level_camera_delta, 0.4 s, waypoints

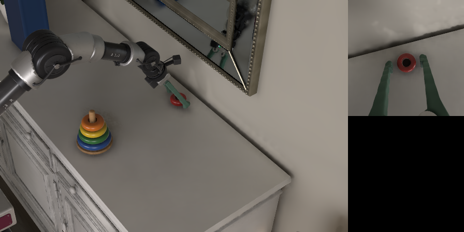R 46 1295 1496, 42 86 29, 57 0 -82, 80. Camera 1320, 2 68 73, 100 -3 0

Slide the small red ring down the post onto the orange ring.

R502504501500500500499
